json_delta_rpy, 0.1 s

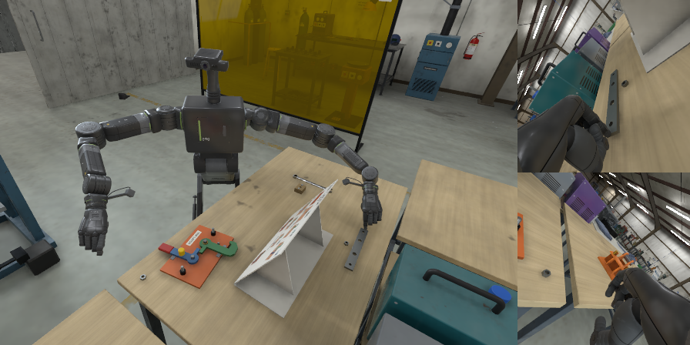R 656 -343 96, 37 -7 -93, 89 31 33, 21, tips 16 22 107, 17 72 108, 6 44 74, -10 40 66, -21 39 60. L 506 642 19, 36 4 -93, -87 38 -32, 0, tips 21 -44 81, 17 -52 126, 6 -43 74, -10 -40 66, -22 -39 60. Base. Camera 1277 63 818, -82 11 -56, 10 99 6

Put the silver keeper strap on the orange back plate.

{"right": {"position": {"x": 0.0, "y": 0.3, "z": 0.1}}, "left": {"position": {"x": -7.6, "y": 7.4, "z": 0.0}}, "base": {"forward": -0.1, "left": -0.1, "turn_left": 0.0}}
